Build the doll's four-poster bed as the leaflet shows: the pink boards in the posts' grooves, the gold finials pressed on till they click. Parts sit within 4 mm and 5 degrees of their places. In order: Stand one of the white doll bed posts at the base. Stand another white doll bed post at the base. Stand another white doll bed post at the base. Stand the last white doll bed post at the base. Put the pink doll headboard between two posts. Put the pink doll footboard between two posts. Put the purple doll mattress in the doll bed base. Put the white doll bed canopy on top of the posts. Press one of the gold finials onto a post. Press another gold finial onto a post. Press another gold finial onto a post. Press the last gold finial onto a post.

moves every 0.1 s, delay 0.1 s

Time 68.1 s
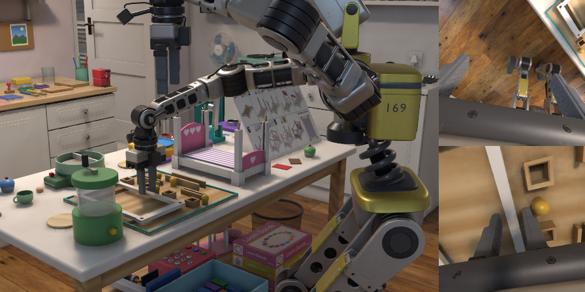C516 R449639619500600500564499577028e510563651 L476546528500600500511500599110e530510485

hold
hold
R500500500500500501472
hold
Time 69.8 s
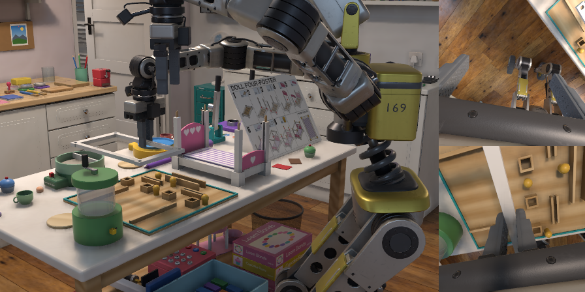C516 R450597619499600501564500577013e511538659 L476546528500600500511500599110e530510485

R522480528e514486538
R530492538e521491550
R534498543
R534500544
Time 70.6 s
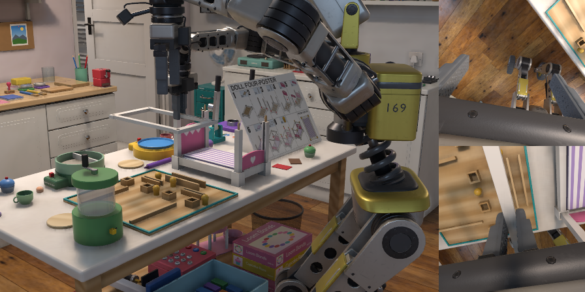C516 R474589651499600500564500577013e534534698 L476546528500600500511500599110e530510485

R534500544500500499500
R534500544
R534500544
R534499544
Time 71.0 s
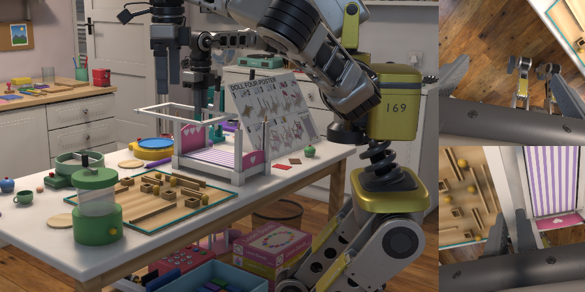C516 R489589670500600500564500577013e552538711 L476546528500600500511500599110e530510485

R534499543
R534499543
R533501542
R530503538
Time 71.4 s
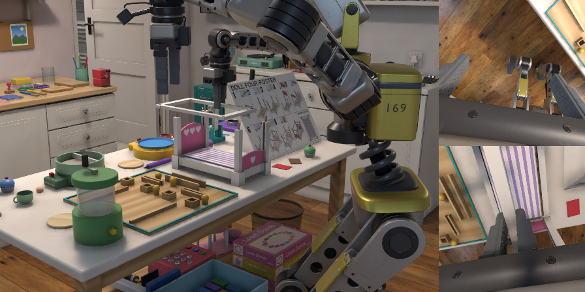C516 R504589689499600500564500577013e572544717 L476546528500600500511500599110e530510485

R522507528
R513510518
R506508508
hold
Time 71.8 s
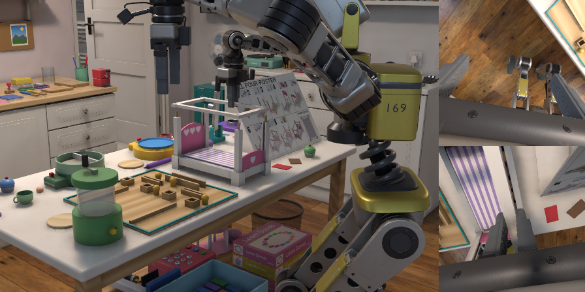C516 R512592700500600500564500577013e581548718 L476546528500600500511500599110e530510485

hold
hold
R500503500
R500507501500501501500
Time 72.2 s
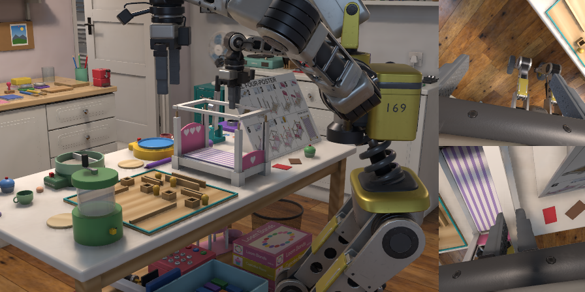C516 R512593700500600501564500577013e581548718 L476546528500600500511500599110e530510485

R501509501
R501510500
R500511500
R500512500
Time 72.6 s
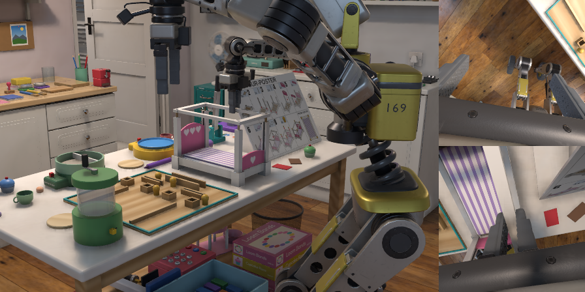C516 R512598700499600501564500577013e582548718 L476546528500600500511500599110e530510485

R500509500
R500506500
R500504500
hold
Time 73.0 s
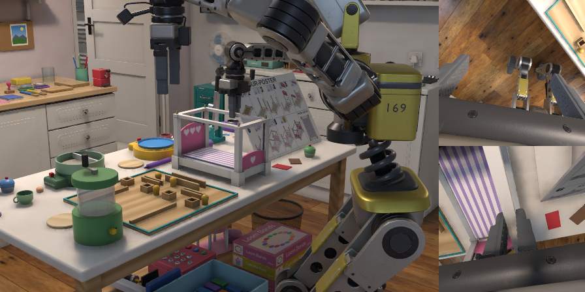C516 R512600700499600501564500577013e583549718 L476546528500600500511500599110e530510485

hold
R500500500
hold
hold
hold
R500500500500500500529
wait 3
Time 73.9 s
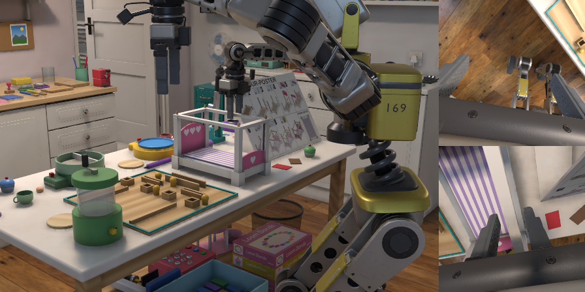C516 R513600700499600501564500577042e583549718 L476546528500600500511500599110e530510485

R499495500
R499483499
R495475493500499500500
R487477483500497500500
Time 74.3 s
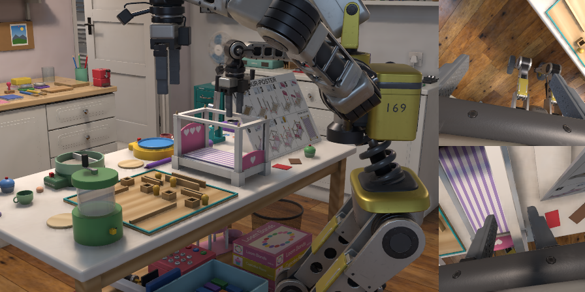C516 R512595700499600500564500577042e581548718 L476546528500600500511500599110e530510485

R478484473500495500500
R471494464500494500500
R467502458500494500500
R466505456500494500500
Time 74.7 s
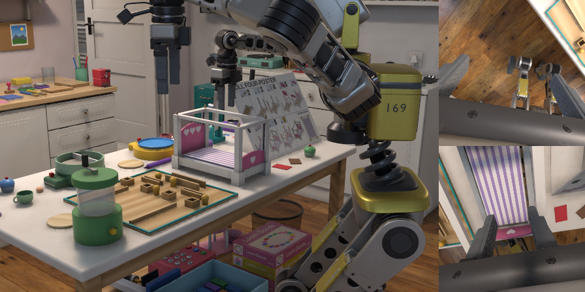C516 R500591684499600501557500582042e565543716 L476546528500600500511500599110e530510485

R466505456500493500500e452489483
R466505456500493500500e453489479
R466507457499493500500e455492476
R467515459499494500500
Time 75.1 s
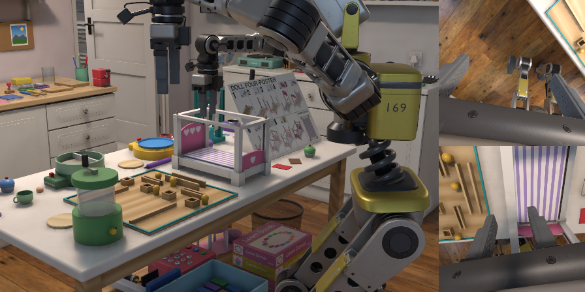C516 R487593668500600501550499587042e545539707 L476546528500600500511500599110e530511485

R469523461500494501500
R472531464500494501500
R474535467500495500500
R474537468500495500500
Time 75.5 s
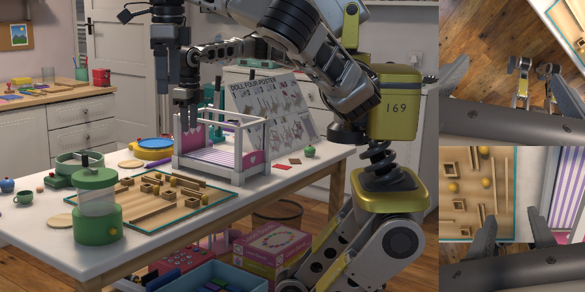C516 R475603651500600500542500591042e529543694 L476546528500600500511500599110e530510485

R474537468500495501500
R474538468500495501500
R474537469500495501500
R475536470499495501500
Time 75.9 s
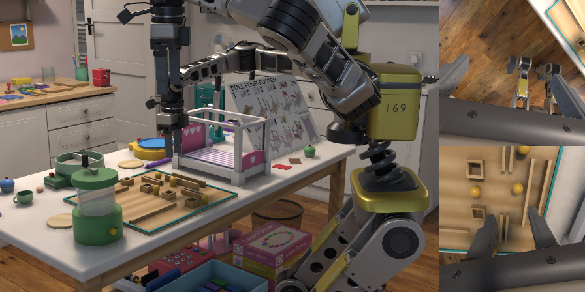C516 R464619637501600501535499594042e517551679 L476546528500600500511500599110e530510485

R478532473500495501500
R484524480500496500500
R489515488
R494507496
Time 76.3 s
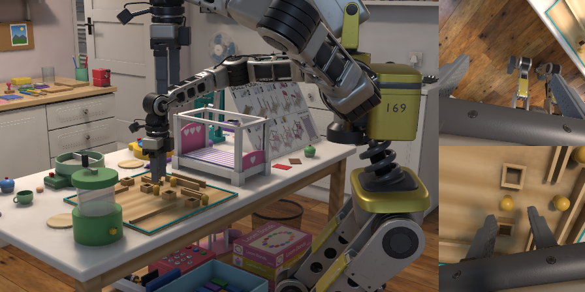C516 R456631626501600500529500596042e512558666 L476546528500600500511500599110e530510485

R498502500500500501500
hold
hold
hold
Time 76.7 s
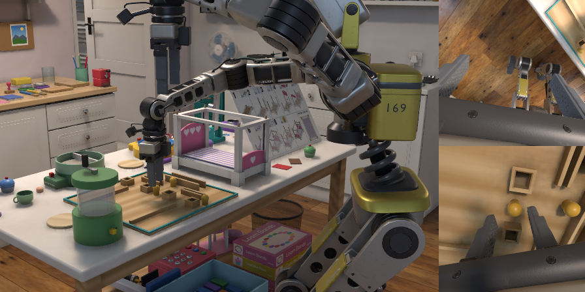C516 R455632625500600500529500596042e512559665 L476546528500600500511500599110e530510485

R500508502
R500516504
R500518504
R500515502
